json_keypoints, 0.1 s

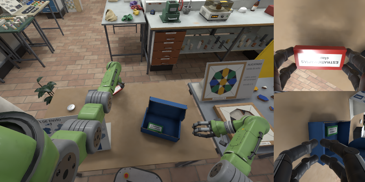R 419 -256 128, -2 72 -69, 5 69 72, 3, tips 18 -9 147, 18 9 146, -18 9 146, -18 -10 146. L 665 320 52, 8 12 -99, -83 55 0, 94, tips 18 56 148, 18 -54 147, -18 -54 147, -18 56 147. Base. Camera 109 17 806, 60 14 -79, 22 -97 0
{"right": {"points": [420.6, -343.1, 211.4, 418.0, -264.3, 120.2, 419.1, -248.7, 136.5], "thumb": [18.3, -9.4, 146.8], "index": [18.4, 9.2, 146.3], "middle": [-18.4, 9.1, 146.3], "ring": [-18.4, -9.6, 146.5]}, "left": {"points": [654.9, 305.4, 170.7, 616.9, 351.2, 51.8, 712.4, 288.2, 52.1], "thumb": [18.2, 56.2, 147.7], "index": [18.4, -54.2, 146.8], "middle": [-18.4, -54.5, 147.1], "ring": [-18.4, 55.8, 146.7]}, "base": [0.0, 0.0, 0.000]}

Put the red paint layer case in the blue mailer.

{"right": {"points": [420.2, -343.2, 211.4, 417.7, -264.5, 120.2, 418.8, -248.7, 136.7], "thumb": [18.3, -9.8, 146.5], "index": [18.4, 9.1, 146.1], "middle": [-18.4, 9.8, 146.1], "ring": [-18.4, -9.6, 146.1]}, "left": {"points": [641.8, 295.5, 214.6, 612.2, 339.5, 96.0, 693.3, 281.8, 96.1], "thumb": [18.2, 42.8, 148.3], "index": [18.4, -29.2, 146.6], "middle": [-18.4, -30.7, 147.0], "ring": [-18.4, 26.8, 145.5]}, "base": [0.1, 0.1, 0.000]}
